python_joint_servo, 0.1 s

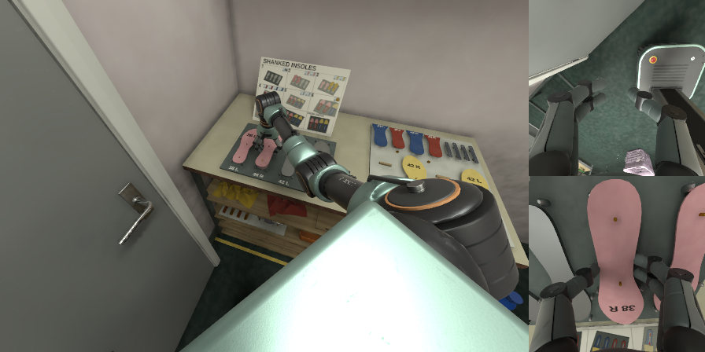R joints 41 20 57 14 -97 -44, 610 -425 892, 4 -4 -100, 84 55 1, 46, tips 0 -32 145, 12 30 146, -12 32 147. L joints -38 9 128 0 -92 89, 207 290 774, -3 13 -99, -11 -99 -12, 30, tips 0 24 145, 12 -23 147, -12 -23 147. Torso joints 758. Base. Head -36 52. Camera 113 -45 1512, 50 -36 -79, -59 -81 0
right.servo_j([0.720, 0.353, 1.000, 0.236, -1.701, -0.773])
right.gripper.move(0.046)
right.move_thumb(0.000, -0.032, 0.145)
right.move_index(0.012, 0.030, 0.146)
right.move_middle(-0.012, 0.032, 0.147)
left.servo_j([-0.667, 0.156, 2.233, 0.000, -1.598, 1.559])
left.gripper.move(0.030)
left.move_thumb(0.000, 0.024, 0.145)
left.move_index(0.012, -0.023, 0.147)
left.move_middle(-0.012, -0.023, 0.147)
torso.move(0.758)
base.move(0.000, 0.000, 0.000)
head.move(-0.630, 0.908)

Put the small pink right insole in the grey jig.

right.servo_j([0.724, 0.354, 0.985, 0.236, -1.691, -0.777])
right.gripper.move(0.031)
right.move_thumb(0.000, -0.022, 0.143)
right.move_index(0.012, 0.022, 0.145)
right.move_middle(-0.012, 0.023, 0.145)
left.move_index(0.012, -0.023, 0.146)
left.move_middle(-0.012, -0.023, 0.146)
